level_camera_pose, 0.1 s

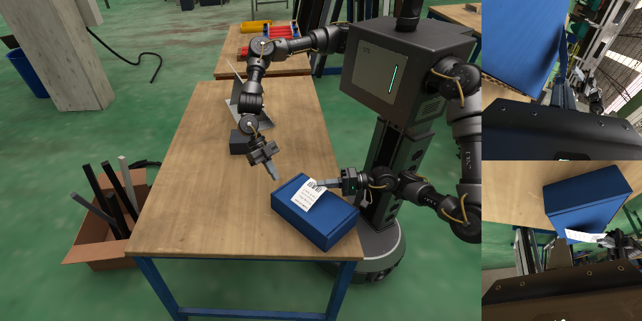R 65 694 707, 42 73 -54, 79 0 61, 0. L 223 723 683, -98 15 11, -17 -98 -13, 0. Base. Camera 1633, -6 65 76, 100 9 0
R516673427542573446579500561000 L556681421402515511483402487000 B500500500

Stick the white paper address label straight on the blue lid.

R524677420541575447579500562000 L557684421402515511483402487000
